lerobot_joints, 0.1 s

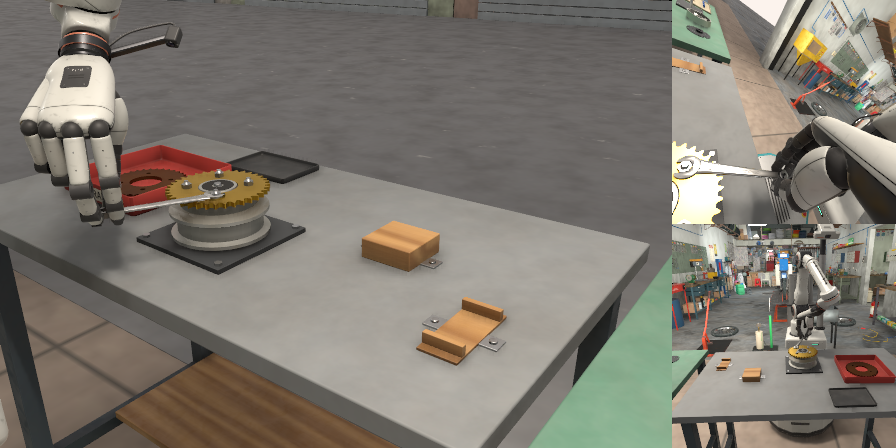R joints -20 4 117 -58 117 117, 392 19 97, -3 -5 -100, -66 -75 6, 8, tips 22 52 176, 35 78 179, 9 84 179, -15 61 79, -31 60 72. Torso joints 409. Base. Camera 18 -751 409, 66 64 -39, 69 -73 -1
{"j1.pos": -19.6, "j2.pos": 4.4, "j3.pos": 116.7, "j4.pos": -58.0, "j5.pos": 116.9, "j6.pos": 116.6, "grip.pos": 6, "thumb_x.pos": 21.8, "thumb_y.pos": 51.9, "thumb_z.pos": 175.9, "index_x.pos": 34.7, "index_y.pos": 78.4, "index_z.pos": 178.5, "middle_x.pos": 9.1, "middle_y.pos": 84.4, "middle_z.pos": 178.6, "ring_x.pos": -14.5, "ring_y.pos": 60.8, "ring_z.pos": 79.5, "little_x.pos": -31.3, "little_y.pos": 59.6, "little_z.pos": 72.1, "t1.pos": 408.7, "forward.pos": 0.0, "left.pos": 0.0, "turn_left.pos": 0.0}

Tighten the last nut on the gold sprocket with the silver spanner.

{"j1.pos": -19.7, "j2.pos": 5.1, "j3.pos": 115.7, "j4.pos": -57.1, "j5.pos": 117.4, "j6.pos": 117.2, "grip.pos": 0, "thumb_x.pos": 26.1, "thumb_y.pos": 76.3, "thumb_z.pos": 167.0, "index_x.pos": 29.4, "index_y.pos": 59.6, "index_z.pos": 170.8, "middle_x.pos": 8.0, "middle_y.pos": 66.4, "middle_z.pos": 170.5, "ring_x.pos": -14.8, "ring_y.pos": 60.8, "ring_z.pos": 79.6, "little_x.pos": -30.4, "little_y.pos": 58.8, "little_z.pos": 72.8, "t1.pos": 408.7, "forward.pos": 0.0, "left.pos": 0.0, "turn_left.pos": 0.0}
